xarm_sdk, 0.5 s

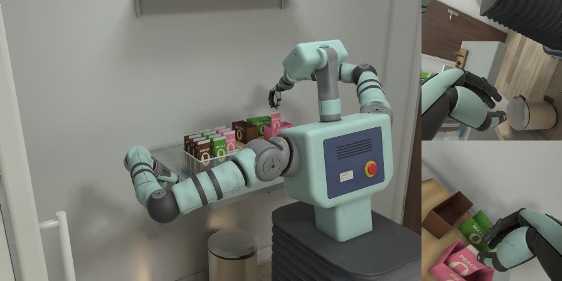R 680 -259 187, 7 1 -100, 100 -1 7, 13, tips 12 26 104, 20 52 105, 5 52 105. L 433 375 21, 32 -16 -93, 23 97 -8, 13, tips 12 -27 104, 21 -53 105, 5 -52 105. Base. Camera -855 918 701, 83 -45 -33, -49 -87 -2
right.set_servo_cartesian([680.4, -258.9, 187.3, 176.2, -0.3, 89.5])
right.set_gripper_position(141)
right.move_thumb(12.4, 26.3, 104.1)
right.move_index(19.6, 52.0, 104.9)
right.move_middle(5.1, 52.5, 105.1)
left.set_servo_cartesian([433.3, 375.3, 20.7, -175.0, 20.6, 168.2])
left.set_gripper_position(141)
left.move_thumb(12.2, -26.6, 104.0)
left.move_index(20.5, -52.5, 104.9)
left.move_middle(5.3, -52.5, 104.8)
base.move(0.0, 0.0, 0.0)

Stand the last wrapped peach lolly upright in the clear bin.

right.set_servo_cartesian([685.7, -270.9, 180.4, 175.9, -0.2, 89.5])
right.set_gripper_position(142)
right.move_thumb(12.5, 26.9, 104.1)
right.move_middle(5.1, 52.6, 105.0)
left.set_servo_cartesian([433.3, 375.6, 20.7, -175.0, 20.6, 168.2])
left.set_gripper_position(147)
left.move_thumb(12.2, -26.5, 104.0)
left.move_index(20.5, -52.6, 104.9)
left.move_middle(5.3, -52.7, 104.9)
